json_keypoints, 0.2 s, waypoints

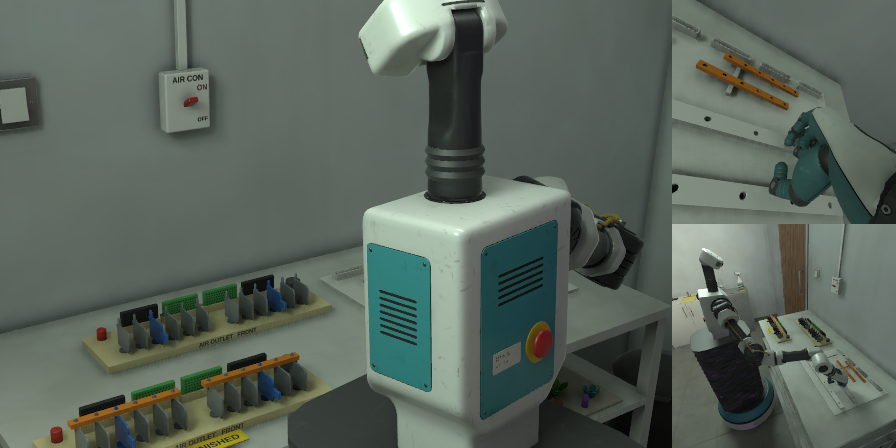R 446 -700 36, 4 7 -100, 91 -42 0, 13, tips 17 27 106, 17 66 108, 7 43 75, -10 40 66, -21 39 59. Base. Camera -625 827 822, 66 -66 -35, -70 -71 2
{"arm": {"points": [441.4, -709.0, 155.5, 431.0, -693.5, 35.8, 460.6, -707.2, 35.9], "thumb": [17.1, 27.1, 106.1], "index": [17.4, 66.4, 107.5], "middle": [6.6, 43.0, 74.7], "ring": [-9.5, 40.4, 65.8], "little": [-21.3, 39.0, 59.4]}, "base": [0.0, 0.0, 0.000]}

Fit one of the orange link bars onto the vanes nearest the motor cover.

{"arm": {"points": [442.0, -707.5, 156.2, 431.6, -692.0, 36.5, 461.3, -705.7, 36.6], "thumb": [16.9, 27.3, 106.3], "index": [17.4, 66.5, 107.6], "middle": [6.6, 43.1, 74.8], "ring": [-9.5, 40.5, 65.9], "little": [-20.9, 38.9, 59.4]}, "base": [-5.1, -7.7, 0.024]}
